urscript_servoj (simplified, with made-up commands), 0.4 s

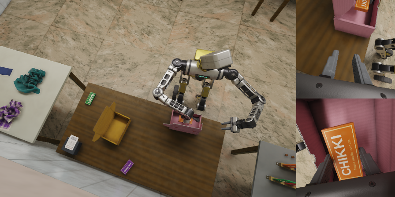R joints 89 23 -81 92 -90 99 -22, 454 -62 867, 0 0 -100, 100 1 0, 53. L joints 62 58 -38 96 109 -89 129, 465 224 948, 12 -66 -74, -99 -8 -9, 30. Torso joints 281. Base. Camera 843 -202 2440, -31 -13 -94, -22 97 -6
right: servoj([1.5557, 0.4003, -1.4162, 1.6008, -1.5789, 1.7218, -0.3825])
right: rq_move(132)
left: servoj([1.0845, 1.0088, -0.6664, 1.6841, 1.8988, -1.5516, 2.2580])
left: rq_move(186)
set_torso([0.281])
set_base([0.000, 0.000, 0.0000])

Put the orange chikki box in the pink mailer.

right: servoj([1.4545, 0.4031, -1.4792, 1.6050, -1.6759, 1.6178, -0.3858])
right: rq_move(136)
left: servoj([1.0836, 1.0092, -0.6660, 1.6844, 1.8996, -1.5509, 2.2576])
set_base([0.000, 0.000, -0.0001])
